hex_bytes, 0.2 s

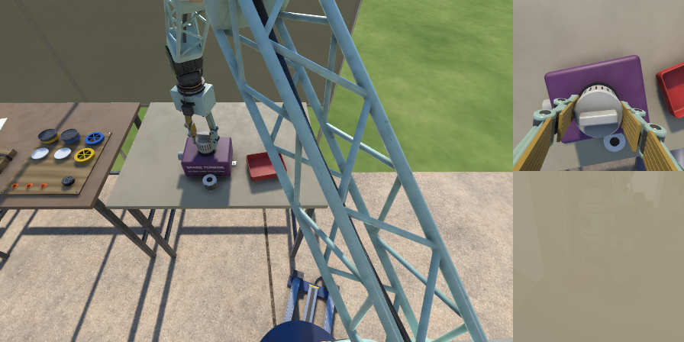R -211 679 678, 0 100 0, 95 0 -33, 72. Base. Camera 832, 0 79 61, 100 0 0

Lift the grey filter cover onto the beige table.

8008007FE80180140FA43800800800
